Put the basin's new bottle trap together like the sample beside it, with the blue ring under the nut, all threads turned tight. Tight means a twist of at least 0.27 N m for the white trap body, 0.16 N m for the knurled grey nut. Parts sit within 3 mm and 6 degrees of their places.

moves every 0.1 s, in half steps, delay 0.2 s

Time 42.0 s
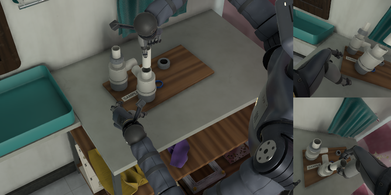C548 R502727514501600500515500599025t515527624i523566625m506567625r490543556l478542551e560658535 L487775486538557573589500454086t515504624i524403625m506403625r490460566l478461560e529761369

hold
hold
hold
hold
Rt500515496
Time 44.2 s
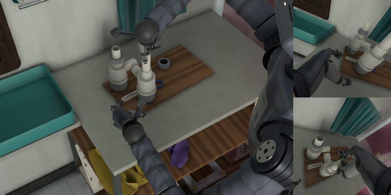C548 R501734514500600500513500599029t514525624i524569625m506569625r490543556l478542551e558661535 L487775486538557573589500454086t515504624i524403625m506403625r490460566l478461560e529761369

R502466499t501504501i500497501m500497501r500497511l501497509
R500470500t501512501i500490501m500489501
R501478502t500512500i500489500m500489500r500499506
R501488502t500504499i500498499m500498499
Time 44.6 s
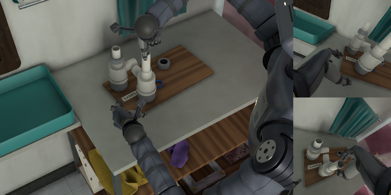C548 R501729514500600500513500599036t514521624i524572625m506572625r490542558l478540553e559658535 L487775486538557573589500454086t515504624i524403625m506403625r490460566l478461560e529761369

Rt501509497i499495498m500496498r500500498l500501499
Rt500502500i500499500m500499500r499500500l500501500
Rt501507498i500495499m500495499r500500499l500500499
Rt501510497i499494499m500494498r500500497l500500497
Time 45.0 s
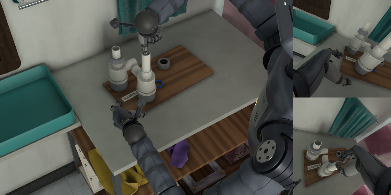C548 R501725514500600500513500599015t515533624i524563625m506564625r490540566l479539559e560657535 L487775486538557573589500454086t515504624i524403625m506403625r490460566l478461560e529761369

Rt501513495i499493498m500493497l501500497
Rr500500497
Rt499490504i501504502m500503503r500500503l500500503
Rt499492503i501503501m500504502r500500503l500500502
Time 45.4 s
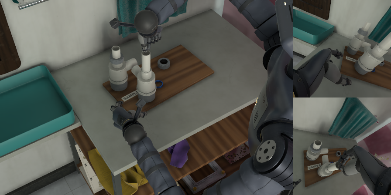C548 R501725514500600500513500599000t516544621i523556624m506556623r490540563l479539557e560657535 L487775486538557573589500454086t515504624i524403625m506403625r490460566l478461560e529761369

Rt499490503i501504501m500504502r500500503l500500503
Ri500501501
R499504498t500497501
R501508497m500500501
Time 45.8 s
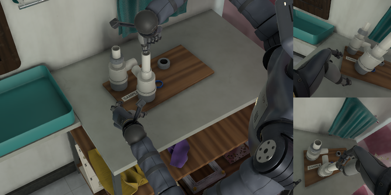C548 R501725514500600500513500599007t515537623i524559625m506559624r490540565l479539559e560657535 L487775486538557573589500454086t515504624i524403625m506403625r490460566l478461560e529761369

R502514499
R500520500
R500528500
R500538500
